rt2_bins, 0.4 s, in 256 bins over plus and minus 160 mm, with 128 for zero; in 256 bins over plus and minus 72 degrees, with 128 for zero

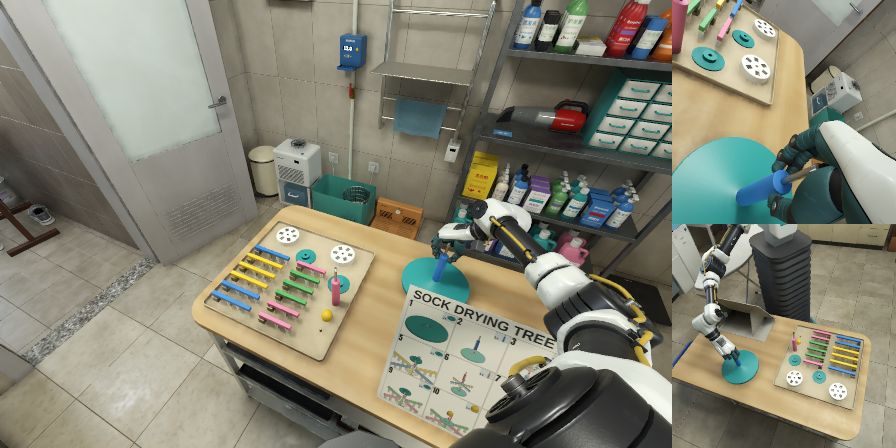R 405 -612 136, -1 0 -100, 96 27 -1, 17, tips 14 31 123, 24 63 125, 6 62 124, -9 40 63, -21 39 57. Base. Head -30 42. Camera 63 -50 790, 64 -37 -67, -50 -87 0

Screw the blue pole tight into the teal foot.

0 127 128 128 128 128 83 249 128 127 129 127 127 128 128 128 128 127 128 126 128 128 126 128 128 128 128 128
